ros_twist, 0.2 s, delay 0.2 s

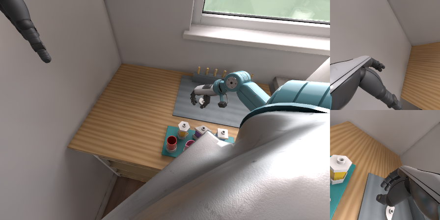R 311 -450 111, 0 2 -100, 98 21 0, 23, tips 15 28 125, 21 66 125, 4 65 125. L 472 -27 499, 0 0 -100, -100 0 0, 96, tips 15 12 123, 21 -106 124, 4 -106 125. Base. Head -40 54. Camera 81 -47 660, 45 -38 -81, -64 -77 0

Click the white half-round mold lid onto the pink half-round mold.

right_twist: {linear: {x: 0.044, y: -0.146, z: -0.050}, angular: {x: -0.02, y: 0.00, z: -1.00}}
right_gripper: {position: 0.023}
right_thumb: {thumb_x: 0.000, thumb_y: 0.000, thumb_z: 0.000}
right_index: {index_x: 0.000, index_y: 0.000, index_z: 0.000}
right_middle: {middle_x: 0.000, middle_y: 0.000, middle_z: 0.000}
left_twist: {linear: {x: 0.000, y: 0.000, z: 0.000}, angular: {x: 0.00, y: 0.00, z: 0.00}}
left_gripper: {position: 0.096}
left_thumb: {thumb_x: 0.000, thumb_y: 0.000, thumb_z: 0.000}
left_index: {index_x: 0.000, index_y: 0.000, index_z: 0.000}
left_middle: {middle_x: 0.000, middle_y: 0.000, middle_z: 0.000}
cmd_vel: {linear: {x: 0.000, y: 0.000}, angular: {z: 0.00}}
head: {pan: 0.00, tilt: 0.00}
